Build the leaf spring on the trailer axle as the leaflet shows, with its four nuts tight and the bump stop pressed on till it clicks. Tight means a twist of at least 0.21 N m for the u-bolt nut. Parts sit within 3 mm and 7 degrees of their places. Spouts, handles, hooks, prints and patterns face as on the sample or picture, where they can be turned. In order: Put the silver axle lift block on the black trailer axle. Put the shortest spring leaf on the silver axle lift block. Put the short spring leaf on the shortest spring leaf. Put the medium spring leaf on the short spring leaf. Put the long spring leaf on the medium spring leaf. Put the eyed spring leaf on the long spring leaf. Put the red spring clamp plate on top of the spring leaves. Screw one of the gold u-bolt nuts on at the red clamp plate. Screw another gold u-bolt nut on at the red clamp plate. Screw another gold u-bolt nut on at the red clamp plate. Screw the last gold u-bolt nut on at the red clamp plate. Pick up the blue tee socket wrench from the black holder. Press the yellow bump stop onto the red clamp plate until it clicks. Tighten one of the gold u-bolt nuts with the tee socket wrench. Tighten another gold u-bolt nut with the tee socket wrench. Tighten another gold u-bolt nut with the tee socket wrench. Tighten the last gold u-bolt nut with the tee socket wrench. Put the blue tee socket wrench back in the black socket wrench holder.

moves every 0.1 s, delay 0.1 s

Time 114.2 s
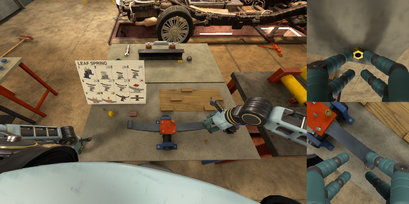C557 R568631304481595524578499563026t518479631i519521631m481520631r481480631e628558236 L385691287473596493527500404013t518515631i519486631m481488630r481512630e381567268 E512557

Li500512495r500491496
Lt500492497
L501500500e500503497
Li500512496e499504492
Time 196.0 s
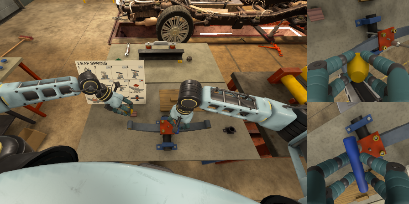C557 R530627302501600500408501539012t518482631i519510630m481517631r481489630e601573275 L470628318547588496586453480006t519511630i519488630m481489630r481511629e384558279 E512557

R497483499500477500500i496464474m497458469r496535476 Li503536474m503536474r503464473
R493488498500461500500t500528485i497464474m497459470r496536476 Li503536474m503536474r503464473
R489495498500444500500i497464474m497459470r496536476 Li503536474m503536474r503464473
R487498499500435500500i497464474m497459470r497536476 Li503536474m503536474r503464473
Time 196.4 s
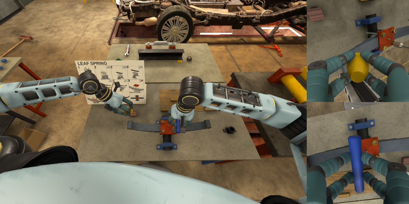C557 R529623302500600500400500508012t519484630i519512631m481514630r481487630e601570276 L470628318547588496586453480006t519511630i519488630m481489630r481511629e384558279 E512557

R487498499500431500500t501528485i497464474m497459470r497536476e489489511 Li503536474m503536474r503464473
R487499499500430500500i497464474m497459470r497536476e488489511 Li503536474m503536474r503464473
R487498499500430500500i497464474m497459470r497536476e487489511 Li503536474m503536474r503464473
R487499498500430500500i497464474m497459470r497536476e487491510 Li503536474m503536474r503464473
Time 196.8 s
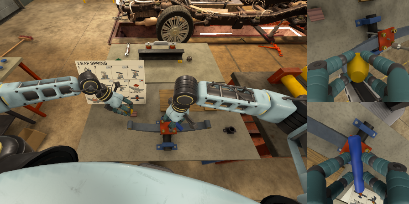C557 R525623302500600500423500436012t519484630i519512631m481515630r481487630e598567279 L471628318547588496586453480006t519511630i519488630m481489630r481511629e384558279 E512557

R486498498500430500500i497464474m497459470r497536476 Li503536474m503536474r503464473
R487499499500430500500i497464474m497459470r497536476 Li503536474m503536474r503464473
R487499499500430500500i497464474m497459470r497536476 Li503536474m503536474r503464473
R487499499500431500500i497464474m497459470r497536476 Li503536474m503536474r503464473
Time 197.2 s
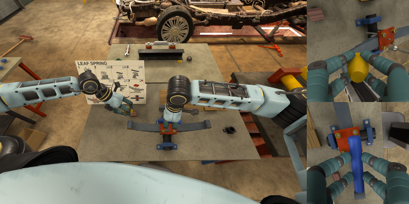C557 R520623302500600500494500400012t520484630i519512631m481514630r481487630e594564283 L471628318547588496586453480006t519511630i519488630m481489630r481511629e384558279 E512557

R490498498501447500500i497464474m497459470r497536476 Li503536474m503536474r503464473
R494498498501469500500i497464474m497459470r497536476 Li503536474m503536474r503464473
Ri497464474m497459470r497536476 Li503536474m503536474r503464473
R501499499500496501500i497463474m497459470r497536476 Li503536474m503536474r503464473
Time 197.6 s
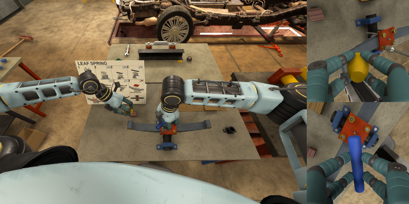C557 R516623302500600500556500417012t520484630i519512631m481514630r481487630e591563285 L471628318547588496586453480006t519511630i519488630m481489630r481511629e384558279 E512557

Ri497463474m497459470r497536476 Li503536474m503536474r503464473
Ri497463474m497459470r497536476 Li503536474m503536474r503464473
R501499499500500500500i497463474m497459470r497536476 Li503536474m503536474r503464473
R500499498500502500500i497463474m498459470r497536476 Li503536474m503536474r503464473
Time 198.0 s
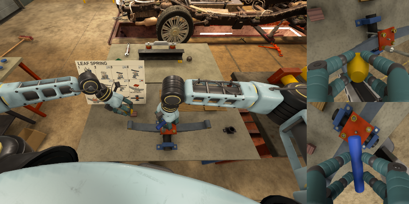C557 R516623302499600500559500419012t520484630i519512631m481514630r481487630e591563285 L471628318547588496586453480006t519511630i519488630m481489630r481511629e384558279 E512557

R500501497500510500500t500528486i497463474m498459470r497536476 Li503536474m503536475r503464473
R500503497500516500500i497463474m498459470r497536476 Li503536474m503536475r503464473
R501506497i497463474m498459470r497536476 Li503536474m503536474r503464473
R501508498500514500500i498463474m498459470r497536476 Li503536474m503536474r503464473
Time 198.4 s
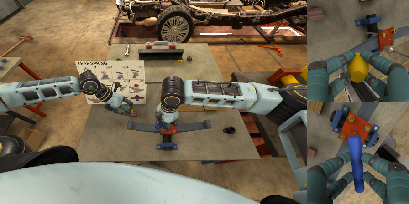C557 R516623302500600500549500413012t519484630i519512631m481515630r481487630e591563285 L471628318547588496586453480006t519511630i519488630m481489630r481511629e384558279 E512557

R501506498501531500500i498463473m498459469r498536475 Li503536474m503536474r503464473
R500503498501551500500i498463473m498459469r498536475e499506499 Li503536474m503536475r503464473
R500500498501565500500i498463473m498459469r498536475 Li503536474m503536475r503464473
R499499498500570500500i498463474m498459470r498536476 Li503536474m503536474r503464473
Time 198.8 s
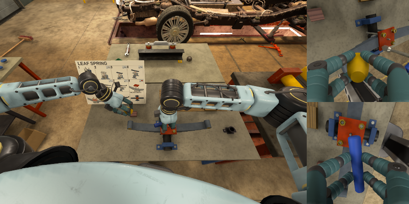C557 R516626301500600500512500401012t519484630i519512630m481515630r481487630e590566284 L471628318547588496586453480006t519511630i519488630m481489630r481511629e384558279 E512557

R499499499500572500500i498463474m498459470r498536476 Li503536474m504536474r503464473
R500499500500572500500i498463473m498459469r498536475 Li503536474m504536474r503464473
R500499500501572501500i498463473m498459469r498536475 Li503536474m504536475r503464473
R500499499501573501500i498463473m498459469r498536475e499511497 Li503536474m504536475r503464473
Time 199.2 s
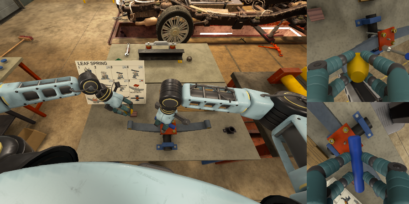C557 R515626302500600500434500425012t519484630i519512630m481515630r481487630e590569284 L471628318547588496586453480006t519511630i519488630m481489630r481511629e384558279 E512557

R500499499501573500500i498463474m498459470r498536476 Li503536474m504536475r503464473
R500499499500573500500i498463473m498459470r498536475 Li504536474m504536474r503464473
R501499500501573500500i498463473m498459470r498536475 Li504536474m504536474r503464473
R501499500501572501500i498463473m498459470r498536475 Li504536474m504536475r503464473
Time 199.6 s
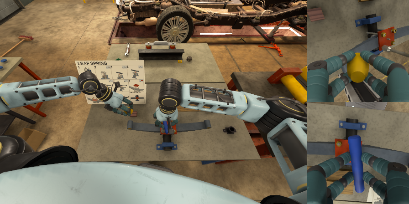C557 R515626302501600500400501499012t519484630i519512631m481515630r481487630e589573283 L471628318547588496586453480006t519511630i519488630m481489630r481511629e384558279 E512557

R501499500501572501500i498463473m498459470r498536475 Li504536474m504536475r503464473
R502499500501573500500i498463473m498459470r498536475e498513495 Li504536474m504536475r503464473
R502499499501573500500i498463473m498459470r498536475 Li504536474m504536474r503464473
R502499499501573500500i498463473m498459470r498536475 Li504536474m504536474r503464473
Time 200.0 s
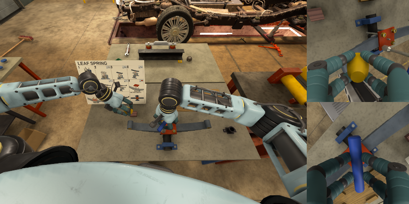C557 R515626302501600500433501574012t519484630i519512630m481515630r481487630e588578281 L471628318547588496586453480006t519511630i519488630m481489630r481511629e384558279 E512557

R501499499501572500500i498463473m498459470r498536475e499508496 Li504536474m504536475r503464473
R502499499501573500500i498463473m498459470r498536475e500504498 Li504536474m504536475r503464473
R502499498501573500500i498463473m498459470r498536475e501501499 Li504536474m504536475r504464473
R502499498501573500500i498463473m498459470r498536475e502499500 Li504536474m504536474r504464473
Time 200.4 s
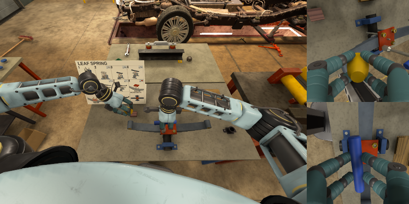C557 R516626302501600500512500599012t519484630i519512630m481515630r481487630e587582279 L471628318547588496586453480006t519511630i519488630m481489630r481511629e384558279 E512557

R502499498501572500500i498463473m498459470r498536475 Li504536474m504536474r504464473
R502499498501572500500i498463473m498459470r498536475 Li504536474m504536475r504464473
R501499498501573500500i498463473m498459470r498536475e496514493 Li504536474m504536475r504464473
R501498498501565500500i498463473m498459470r498536475 Li504536474m504536475r504464473
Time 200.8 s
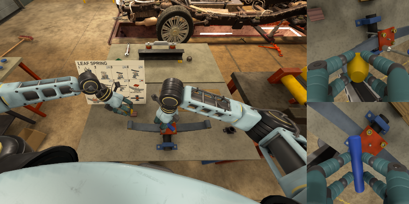C557 R516626302500600500582500557012t519484630i519512631m481515630r481487630e587583278 L471628318547588496586453480006t519511630i519488630m481489630r481511629e384558279 E512557

R501493498501541500500i498463473m498459470r498536475 Li504536474m504536475r504464473
R501490498501511500500i498463473m498459470r498536475 Li504536474m504536475r504464473
R501491498500476500500i498463473m498459470r498536475e504485508 Li504536474m504536475r504464473
R501495498500451499500i498463473m498459470r498536475e508474512 Lt497477488i504536474m504536475r504464473
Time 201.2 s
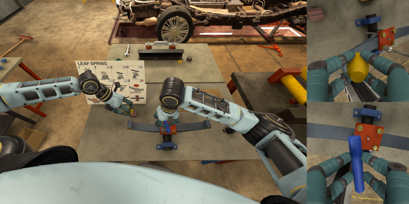C557 R516624302500600500598500520012t519484630i519512631m481515630r481487630e586587277 L471628318547588496586453480006t519511630i519488630m481489630r481511629e384558279 E512557

R501497499500436499500i498463473m498459470r498536475e508473512 Li504536474m504536474r504464473
R501498499500431500500i498463473m499459470r498536475 Li504536474m504536474r504464473
R501498499499429500500i498463473m499459470r498536475 Li504536474m504536474r504464473
R501499498499429500500i498463473m499459470r498536475 Li504536474m504536474r504464473
